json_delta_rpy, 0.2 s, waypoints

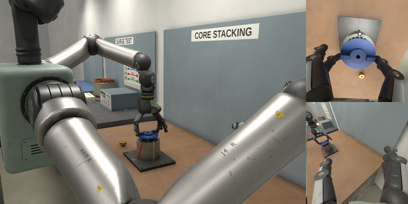R 527 -444 301, 61 72 -33, 75 -66 -4, 126, tips 0 -75 145, 23 74 147, 0 74 147, -23 74 147. L 522 126 137, 0 0 -100, -100 8 0, 81, tips 0 53 145, 23 -78 145, 0 -46 147, -23 -78 145. Base. Camera -36 -800 499, 52 83 -21, 85 -53 -1

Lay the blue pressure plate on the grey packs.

{"right": {"position": {"x": -0.3, "y": 0.0, "z": 0.2}, "rotation": {"roll": 0.0, "pitch": -0.1, "yaw": 0.0}}, "left": {"position": {"x": 0.0, "y": -0.2, "z": -6.7}, "rotation": {"roll": 0.0, "pitch": -0.1, "yaw": 0.0}, "grip": 0.52, "thumb": {"thumb_x": 0.0, "thumb_y": -38.5, "thumb_z": -6.6}, "index": {"index_x": 0.0, "index_y": -0.1, "index_z": -0.1}, "middle": {"middle_x": 0.0, "middle_y": 54.3, "middle_z": -19.0}, "ring": {"ring_x": 0.0, "ring_y": -0.7, "ring_z": 0.0}}}
